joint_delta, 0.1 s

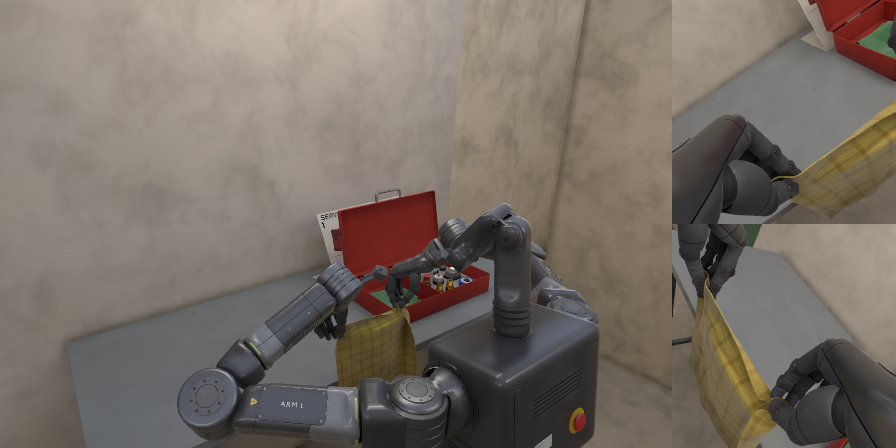R joints 99 42 -60 130 81 -82 55, 383 -47 202, 0 16 -99, 81 58 10, 0, tips 18 44 122, 22 58 125, 4 55 124, -13 52 122, -27 53 109. L joints 99 57 -58 137 81 -90 74, 381 142 190, 0 -20 -98, -99 14 -3, 0, tips 15 -42 125, 24 -50 126, 4 -48 126, -12 -47 121, -28 -49 109. Torso joints 207. Base. Camera -369 654 782, 78 -53 -34, -56 -83 -1

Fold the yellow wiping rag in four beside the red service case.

R451510490507487550415500t499514494i499489495m500496498r500500500l500500500 L441524496526451526494500t502477490i495514494m501506496r500500500l500500500 B500500500
